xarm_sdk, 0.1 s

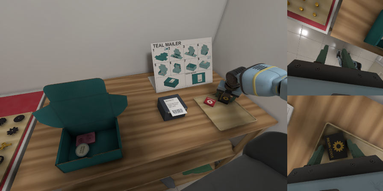R 507 -716 819, 18 -31 -93, -86 -51 1, 71. L 419 322 934, 15 0 -99, 0 -100 0, 41. Base. Head -24 42. Camera 170 -34 1361, 68 -30 -67, -41 -91 0
right.set_servo_cartesian([507.5, -716.3, 819.1, 179.5, -21.2, -59.2])
right.set_gripper_position(551)
left.set_servo_cartesian([418.9, 321.7, 934.4, -179.9, -8.7, 0.2])
left.set_gripper_position(316)
base.move(0.0, 0.0, 0.0)
head.move(-24.1, 41.9)

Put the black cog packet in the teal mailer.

right.set_servo_cartesian([507.5, -716.6, 818.1, 179.5, -21.2, -59.2])
right.set_gripper_position(539)
left.set_servo_cartesian([419.1, 321.5, 934.5, -179.9, -8.6, 0.2])
head.move(-24.0, 42.0)
